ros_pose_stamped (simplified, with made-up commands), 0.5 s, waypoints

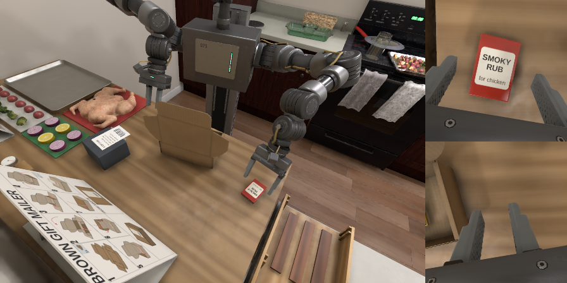R 518 -134 145, 39 -3 -92, -6 -100 1, 30. L 665 335 53, 40 -18 -90, -41 -91 0, 88. Base. Camera 1104 276 642, -68 -18 -71, -31 95 6
right_pose: {position: {x: 0.5180, y: -0.1335, z: 0.1452}, orientation: {x: 0.979, y: -0.029, z: 0.201, w: 0.010}}
right_gripper: {position: 0.0299}
left_pose: {position: {x: 0.6651, y: 0.3347, z: 0.0531}, orientation: {x: 0.952, y: -0.207, z: 0.219, w: 0.045}}
left_gripper: {position: 0.0878}
base: {forward: 0.0000, left: 0.0000, turn_left: 0.000}

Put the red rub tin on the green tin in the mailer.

right_pose: {position: {x: 0.5184, y: -0.1334, z: 0.1454}, orientation: {x: 0.979, y: -0.029, z: 0.201, w: 0.010}}
left_pose: {position: {x: 0.6714, y: 0.3319, z: 0.0170}, orientation: {x: 0.953, y: -0.201, z: 0.221, w: 0.044}}
base: {forward: 0.0005, left: 0.0000, turn_left: 0.000}
